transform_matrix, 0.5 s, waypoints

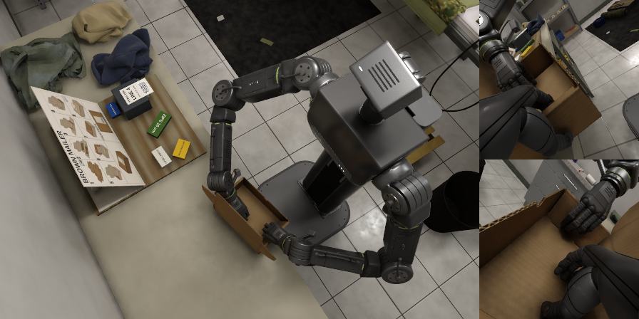R 400 -54 835, 2 -2 -100, -17 99 -2, 40, tips 13 13 104, 18 66 105, 4 66 105, -11 66 102, -24 68 91. L 330 90 846, -5 -2 -100, -22 98 -1, 22, tips 14 -26 103, 18 -60 105, 4 -60 104, -10 -60 102, -23 -57 92. Base. Camera 596 178 2189, -21 -28 -94, -85 53 3
right matrix: -0.985 -0.170 0.015 0.400 -0.170 0.985 -0.022 -0.054 -0.011 -0.024 -1.000 0.835; gripper: 0.040; thumb: 0.013 0.013 0.104; index: 0.018 0.066 0.105; middle: 0.004 0.066 0.105; ring: -0.011 0.066 0.102; little: -0.024 0.068 0.091
left matrix: -0.974 -0.220 -0.050 0.330 -0.219 0.976 -0.017 0.090 0.052 -0.006 -0.999 0.846; gripper: 0.022; thumb: 0.014 -0.026 0.103; index: 0.018 -0.060 0.105; middle: 0.004 -0.060 0.104; ring: -0.010 -0.060 0.102; little: -0.023 -0.057 0.092
base: 0.000 0.000 0.000

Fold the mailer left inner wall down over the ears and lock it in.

right matrix: -0.985 -0.173 0.018 0.400 -0.174 0.983 -0.053 -0.058 -0.009 -0.056 -0.998 0.824; gripper: 0.038; index: 0.017 0.061 0.106; middle: 0.003 0.065 0.106; little: -0.023 0.068 0.091
left matrix: -0.973 -0.223 -0.055 0.331 -0.223 0.975 -0.013 0.093 0.056 -0.001 -0.998 0.850; gripper: 0.000; thumb: 0.018 -0.058 0.087; index: 0.016 -0.035 0.097; middle: 0.004 -0.047 0.101; ring: -0.010 -0.054 0.101; little: -0.023 -0.054 0.091
